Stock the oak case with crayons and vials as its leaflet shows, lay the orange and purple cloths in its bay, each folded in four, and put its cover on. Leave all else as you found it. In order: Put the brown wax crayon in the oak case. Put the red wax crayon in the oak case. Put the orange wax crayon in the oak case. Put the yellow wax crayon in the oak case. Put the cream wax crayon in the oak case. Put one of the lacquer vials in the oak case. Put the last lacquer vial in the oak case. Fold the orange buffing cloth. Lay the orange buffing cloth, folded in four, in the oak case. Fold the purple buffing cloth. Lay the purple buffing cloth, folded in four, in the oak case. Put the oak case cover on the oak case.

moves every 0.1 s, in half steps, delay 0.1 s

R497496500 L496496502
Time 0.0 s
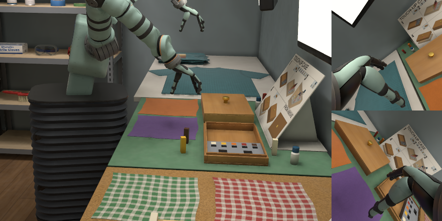C518 R521606627500600500598500520081t513490603i518589604m503590605e445517599 L530559721500600500402500480081t513510603i518411604m503411605e472509783

hold
Ri501500500
Rm501500500 L499498502
Ri502500500m502500500
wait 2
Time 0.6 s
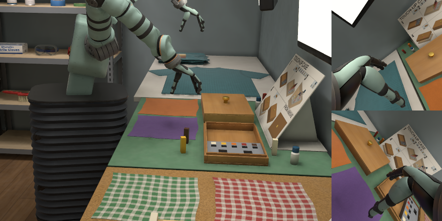C518 R521606627500600500598500520081t513490603i520589604m505590605e445516599 L531559721500600500402500480081t513510603i518411604m503411605e472509783

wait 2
Ri500499500
R498494503t500506501i500491501m500494500
R498490503t500511501i500486501m500488500
Rt500512501i500486501m500488500
R497494500t500512500i500488500m500488500
Rt500511500i500496500m500488500
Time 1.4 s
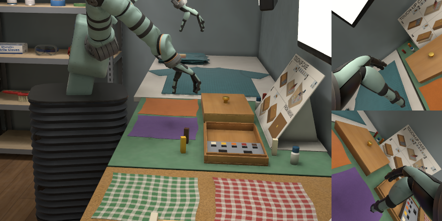C518 R521605627500600500598500520066t513499605i520576606m505579605e445516600 L531559721500600500402500480081t513510603i518411604m503411605e472509783

Rt500505500i500497500m500495500
Rt500505500i500497500m500495500
Rt500509499i500494499m500496499
R496494502t500501500i500499500m500498500
Rt500508499i500495499m500495499
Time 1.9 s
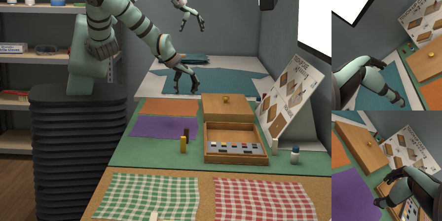C518 R521605627500600500598500520045t513511604i520568605m505568605e445516600 L531559721500600500402500480081t513510603i518411604m503411605e472509783

R496494502t500498500i500501500m500500501
Rm500501500
hold
hold
R498498503
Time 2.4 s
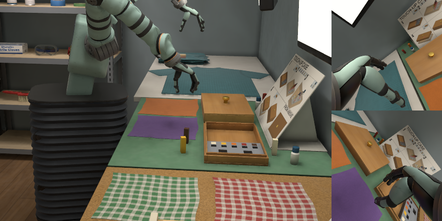C518 R521605627500600500598500520043t513512604i520567605m505568605e444515600 L531559721500600500402500480081t513510603i518411604m503411605e472509783

R503498510500498500500
R512500521497494500500e522526479
R525502537496490502500e535548464
R536500552496486502500e550566457
R543494564496482502500e563584456
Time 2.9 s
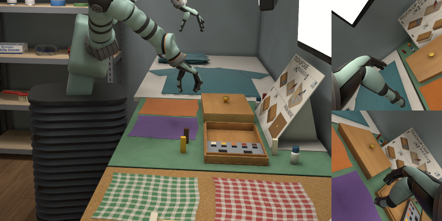C518 R526606635498600498596503527044t513511604i520567605m505568605e451524594 L530559721500600500402500480081t513510603i518411604m503411605e472509783

R544482573497482500500e570600459
R539470576498482499500
R534460573500484497500
R528456561502486497500e569616492
R521456547505488496500e561610506
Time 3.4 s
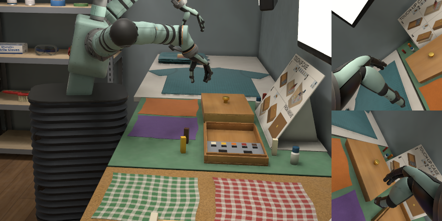C518 R537598654498600497591503542044t513511604i520567605m505568605e470553587 L531559721500600500402500480081t513510603i518411604m503411605e472508783

R514460532504490498500e553596515
R509468521504492498500e544576521
R505476513502494497500e529552518
R501486506e516526511
Re508510506
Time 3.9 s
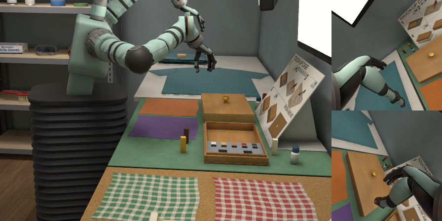C518 R540591659500600500588500548044t513511604i520567605m505568605e479569590 L531559721500600500402500480081t513510603i518411604m503411605e472508783

R497498500500500500500
hold
hold
R498500503e502492501 L496502502
R498514503499500502500e496478495 L499516502e509520501
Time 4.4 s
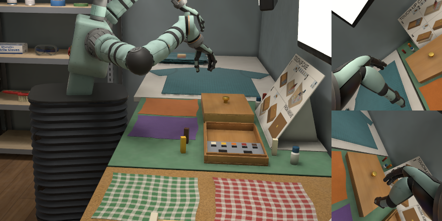C518 R541591659500600500588500548044t513511604i520567605m505568605e479570590 L531559721500600500402500480081t513510603i518411604m503411605e472509783

R499532502e493478493 L502534504499500502500e517540504
R502546501e493490493 L502548504e520552507
R502550501e493498495 L503550502e518550505
R499546502e494502498 L499546502e517546504
R496536499e493502503 L493534500e512540504
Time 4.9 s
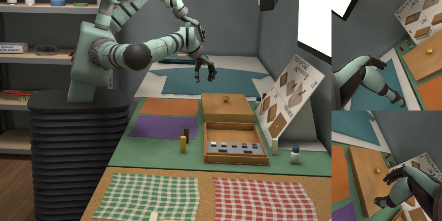C518 R541604659499600500588501548044t513511604i520567605m505568605e477566589 L532572721499600500402499480081t513510603i518411604m503411605e475518784

R493524500e489494505 L490526500e509538501
R493512500e482476512 L490512500501500498500e504532501
R494498501501500498500e485474511 L492498501e500514500
R494492501
L494492501
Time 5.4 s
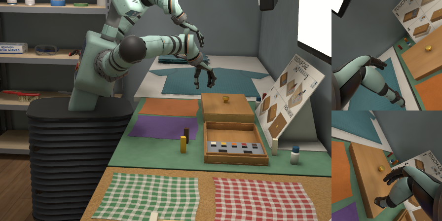C518 R541608660500600500588500548044t513511604i520567605m505568605e473560591 L531576721500600500402500480081t513510603i518411604m503411605e476526785

hold
hold
hold
hold
R496496499 Li501500500m501500500
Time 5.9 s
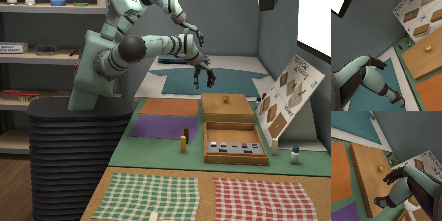C518 R541608659500600500588500548044t513511604i520567605m505568605e473560591 L530576721499600500402500480081t513510603i518411604m503411605e476526785

Li502500500
L497498500m502500500
hold
hold
hold
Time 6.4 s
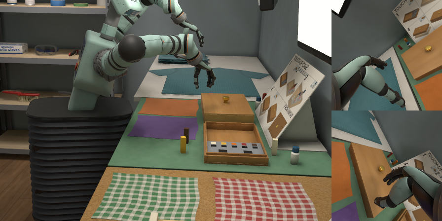C518 R541608659500600500588500548044t513511604i520567605m505568605e473560591 L530576721500600500402500480081t513510603i520411604m505411605e476526785

hold
L496494502t500497501i500507501m500504500
L498490503t500491501i500512501m500509500
L499492502t500489501i500514501m500512500
Lt500488500i500512500m500512500
Lt500489500i500511500m500512500
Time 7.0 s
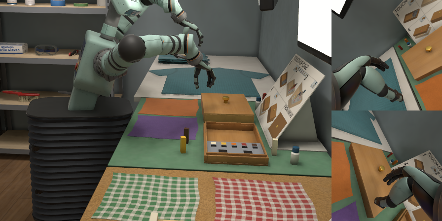C518 R541608659500600500588500548044t513511604i520567605m505568605e473560591 L530575721500600500402500480066t513501605i520424606m505421605e476525785

Lt500489500i500511500m500512500
Lt500487500i500510500m500512500
Lt500489500i500505500m500510500
L496496502t500497500i500504500m500505500
L495494504t500497500m500503500
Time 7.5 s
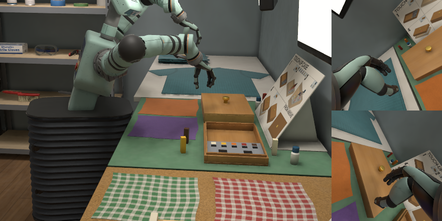C518 R541608659500600500588500548044t513511604i520567605m505568605e473560591 L530575721500600500402500480034t513484605i520438606m505438605e476525785

Lt500497499i500504499m500502499
Lt501485497i500508498m500508498
Lt500498500i500501500m500501500
Li500497501
Lm500496501 B500498498
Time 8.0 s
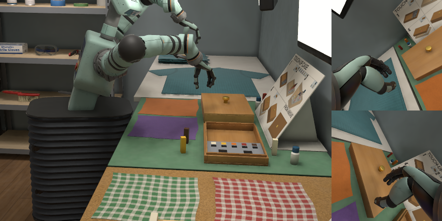C518 R541608659500600500588500548044t513511604i520567605m505568605e473560591 L530575721500600500402500480022t513477604i520443605m505443604e476525785

B501493490
B501486479
B501479469
B502472459
B502466449
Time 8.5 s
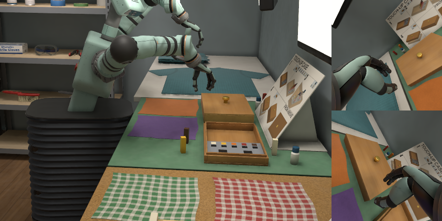C518 R538608639500600500592500539044t513511604i520567605m505568605e464560576 L533575701500600500401500489029t513481605i520440606m505440605e485525769

B502460441
B502456434
B502452429
B502449425
B502448423
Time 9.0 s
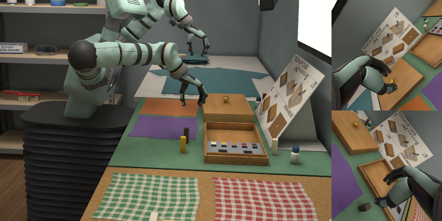C518 R520608583500600500599500515044t513511604i520567605m505568605e433560542 L531575645500600500401499515029t513481605i520440606m505440605e502525723

B501447422
B501448423
L495496504498500499500 B502450425
B502452430
B502456435
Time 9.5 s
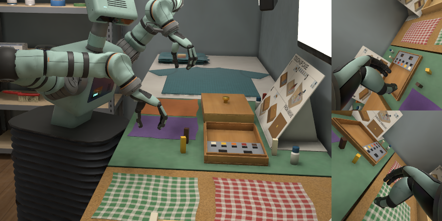C518 R484608528500600501599500486044t513511604i520567605m505568605e388560514 L512575584500600500409500542029t513481605i520440606m505440605e506525669

B502461442
L500496507 B502466450
B501472459
B501480470
B501487480
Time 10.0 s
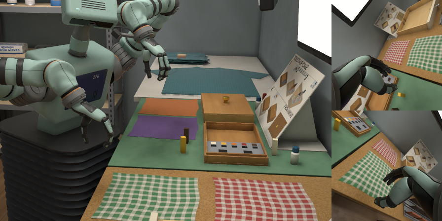C518 R454608501500600501595500469044t513511604i520567605m505568605e358560504 L491575551500600500418500558029t513481605i520440606m505440605e501525635

B501494491
hold
hold
hold
hold
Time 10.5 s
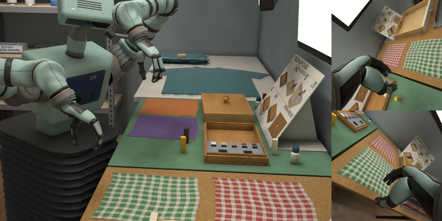C518 R452608499500600500594500467044t513511604i520567605m505568605e355560503 L490575549500600500419500559029t513481605i520440606m505440605e501525632

hold
hold
hold
hold
L499500504502502501500
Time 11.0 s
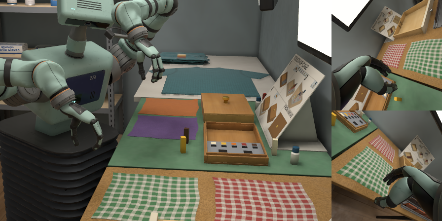C518 R451608499500600500594500467044t513511604i520567605m505568605e355560503 L490575548500600500419500559029t513481605i520440606m505440605e501525632

L498508506505508503500
L499518509507518507500e533528499
L501530513510528514500e552546502
L505538521512536518500e564562506
L510542527512544521500e573578515
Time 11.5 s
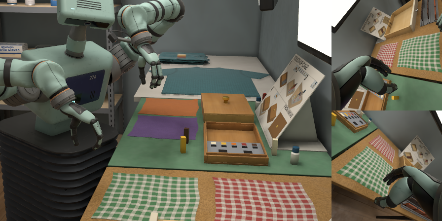C518 R451608499500600500594500467044t513511604i520567605m505568605e355560503 L490581550493599507431490571029t513481605i520440606m505440605e507531632

L516544533508550523500e576592524
L524544539502554521500e575602536
L533542547496554519500e569614548
L544542555490554515500e561620563
L555544561486550510500e547618572
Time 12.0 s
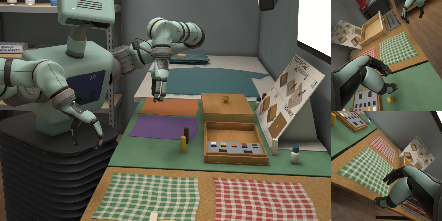C518 R452608499500600500594500467044t513511604i520567605m505568605e355560503 L498594562481597516480480596029t513481605i520440606m505440605e530562645

L560544564483544503500e531606578
L559544569482538497500e517596583
L558542570482534490500e506586585
L554538570485528487500e496568578
L544534563488522486500e491552569
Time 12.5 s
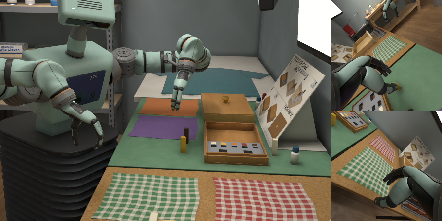C518 R452608499500600500594500467044t513511604i520567605m505568605e355560503 L513605578489599506512495599029t513481605i520440606m505440605e534583664

L535528554492518487500e490540556
L528520544495514487500e490526542
L518512530497510490500e492516526
L508506516
L501500506501502498500
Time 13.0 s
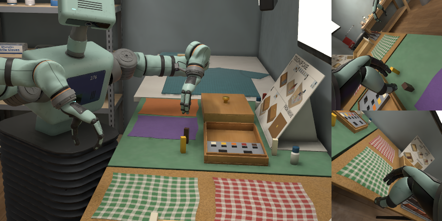C518 R452608499500600500595500467044t513511604i520567605m505568605e355560503 L521612589500600500526501597029t513481605i520440606m505440605e532592679

hold
hold
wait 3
L497496500
hold
hold
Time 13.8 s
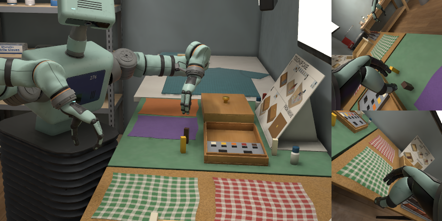C518 R452608499500600500594500467044t513511604i520567605m505568605e355560503 L521612589500600500526500597029t513481605i520440606m505440605e531592680

L499518502
L499540502
L502554501500498500500
L502558501
L499552502
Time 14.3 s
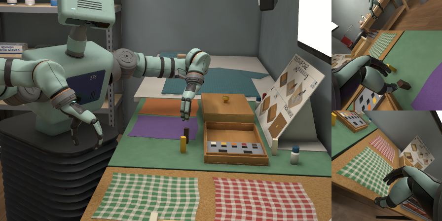C518 R452608499500600500594500467044t513511604i520567605m505568605e355560503 L522622589500600500525500597029t513481605i520440606m505440605e530599681

L498542503
L498534503
L499528502
L499516502
hold
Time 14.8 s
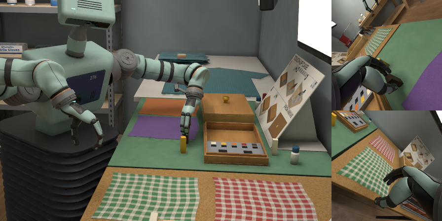C518 R452608499500600500594500467044t513511604i520567605m505568605e355560503 L522632589500600500525500597029t513481605i520440606m505440605e529604682

hold
hold
Lt500494500i500506500m500505500
hold
Li500507500m500505500
Lt500496500i500507500m500505500
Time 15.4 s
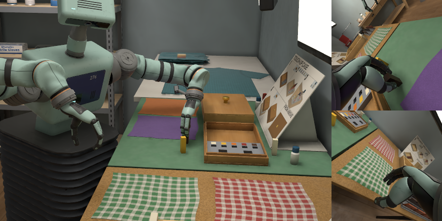C518 R452608499500600500594500467044t513511604i520567605m505568605e355560503 L521633589500600500525500597019t513476605i520445606m505444605e529604682

Lt500496500i500507500m500505500
Lt500496500i500507499m500505500
Lt500501500i500501499m500505500
Lt500496499i500504499m500501500
Lt501491498i499505499m500501499
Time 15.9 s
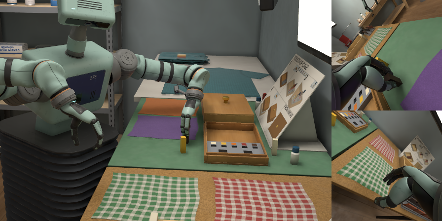C518 R452608499500600500594500467044t513511604i520567605m505568605e355560503 L521633589500600500525500597014t512476605i520450606m506449606e529604682

Lt501487496i499506498m500502498
L499482502i499506498m500504498
L499454502t502488497i499507498m499505498
L503428500497498498500t502489497
L511408495491494496500i498508498
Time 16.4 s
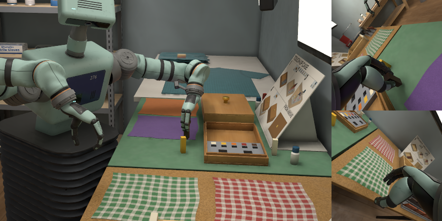C518 R452608499500600500594500467044t513511604i520567605m505568605e355560503 L522624589501600499525500597011t512474605i521451606m505449605e530599682

L535420488487494494500
L570458476486494492500t502490498i498507498e506508477
L593486465486492492500t502489497
L601496461487492491500
L601498461488492489500i499507497
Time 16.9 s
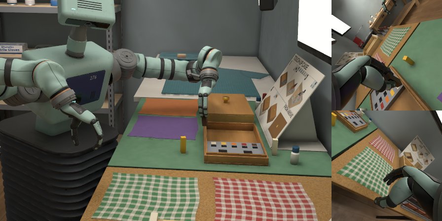C518 R452608499500600500594500467044t513511604i520567605m505568605e355560503 L539613582506599489519510598011t512474605i520451606m505449605e531598678

L600498462485492490500
L600498462485492490500
L600500462486492488500
L590508466486492488500
L570524473488492489500
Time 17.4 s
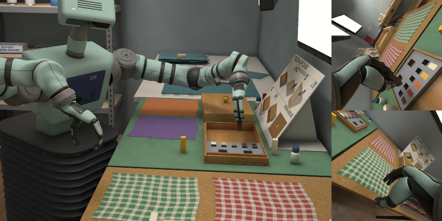C518 R452608499500600500594500467044t513511604i520567605m505568605e355560503 L566614571515596478514520597011t512474605i521451606m505449605e533602664

L543536484490492490500
L519542494491494491500
L504534501495496494500
L499516502t503492498i498506498m501503499
hold
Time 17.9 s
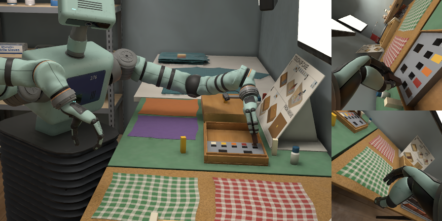C518 R452608499500600500594500467044t513511604i520567605m505568605e355560503 L575623567522593472511526596011t512474605i521451606m505449605e531608659

hold
L499500502498490503500t502491498
L502502501498482506500
L502504501498478506500
L499504502498480506500
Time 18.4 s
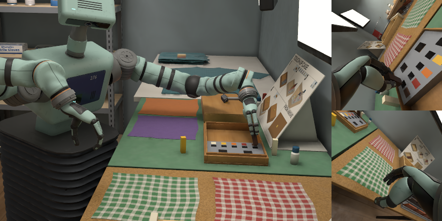C518 R452608499500600500594500467044t513511604i520567605m505568605e355560503 L576624567522594473501527596012t513474605i520451606m506449605e531609660

L499504502499488504500
L499504502
L498504503
L494500505
L493498507t500496498i500503499m499502499
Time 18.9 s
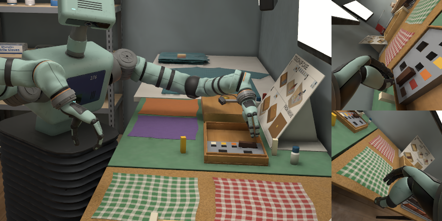C518 R452608499500600500594500467044t513511604i520567605m505568605e355560503 L575626568521594474493528596000t514467603i519456604m506452604e531610662

L495498507502500501500t498502501i501499501m500500501
L502498501509500509500t498500501i501501501m500503501
L507498493518500515500i500502501
L508500489525500520500t500498500m500504500
L508498489524500522500t500497501m500504500
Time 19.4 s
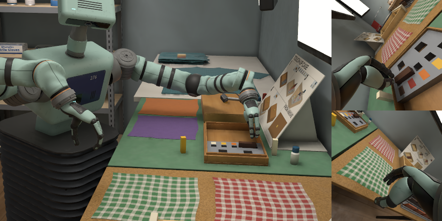C518 R452608499500600500594500467044t513511604i520567605m505568605e355560503 L576627567513598483492518598000t512467604i520457606m506455605e532607658

L506496492517500517500t500497501
L502496497510500507500t501498499i499502499m500501499
Lt501493497i499504498m499504498
Lt501496498i500502499m500503499
L498492503
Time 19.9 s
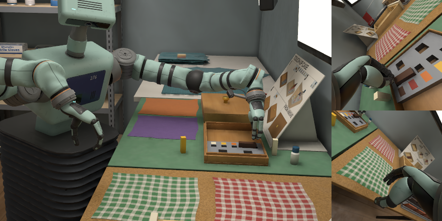C518 R452608499500600500594500467044t513511604i520567605m505568605e355560503 L577627566504600495491506599000t512465604i520458605m505458605e532601648

L493476503501502496500t500503500i501495501m500495500
L489462502501506488500t500513500i501487501m501486500
L484464501503510478500t500517500i500482500m501481500
L479472502506512470500t500515500i500485499m500485500
L473482503504512466500t500509500i499491499m499492500
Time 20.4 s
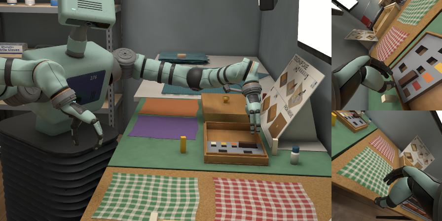C518 R452608499500600500594500467044t513511604i520567605m505568605e355560503 L574620566519598497498504600025t513479604i521442605m506441605e533599651

L470492501501514467500i499496500
L469498503503514468500
L469502503502514470500
L473500503501512474500
L480500503502508484500
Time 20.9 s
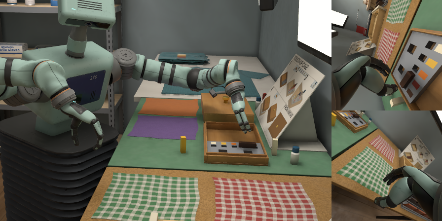C518 R452608499500600500594500467044t513511604i520567605m505568605e355560503 L567619566547588494511501599032t513483604i520438605m505438605e533602658

L490500503500504493500
hold
hold
L499496502
hold
L499510502
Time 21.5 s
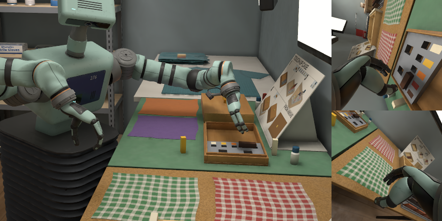C518 R452608499500600500594500467044t513511604i520567605m505568605e355560503 L566620566549587493513500599032t513483604i520438605m505438605e533602659

L500528503
L500536503500498500500
L500534503
L499528502
L498524503
